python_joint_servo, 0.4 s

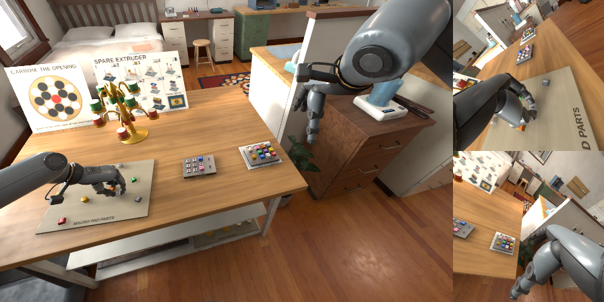R joints 59 70 -24 118 -110 97 -129, 493 -154 1142, 0 0 -100, 100 0 0, 96, tips 17 -13 122, 29 106 124, 6 107 125, -18 107 121. L joints -12 82 -6 106 108 -46 -50, 458 415 833, 1 -3 -100, -66 75 -3, 3, tips 16 -32 123, 25 -60 125, 6 -44 73, -13 -40 65. Torso joints 648. Camera 131 6 1404, 69 5 -72, 7 -100 0
right.servo_j([1.024, 1.230, -0.427, 2.062, -1.918, 1.693, -2.252])
right.gripper.move(0.096)
right.move_thumb(0.017, -0.013, 0.122)
right.move_index(0.029, 0.106, 0.124)
right.move_middle(0.006, 0.107, 0.125)
right.move_ring(-0.018, 0.107, 0.121)
left.servo_j([-0.208, 1.438, -0.111, 1.859, 1.886, -0.803, -0.866])
left.gripper.move(0.003)
left.move_thumb(0.016, -0.032, 0.123)
left.move_index(0.025, -0.060, 0.125)
left.move_middle(0.006, -0.044, 0.073)
left.move_ring(-0.013, -0.040, 0.065)
torso.move(0.648)

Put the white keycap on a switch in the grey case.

right.servo_j([1.024, 1.229, -0.427, 2.062, -1.918, 1.692, -2.252])
left.servo_j([-0.181, 1.540, -0.169, 1.997, 1.708, -0.637, -0.455])
left.gripper.move(0.001)
left.move_thumb(0.017, -0.034, 0.123)
left.move_index(0.025, -0.058, 0.124)
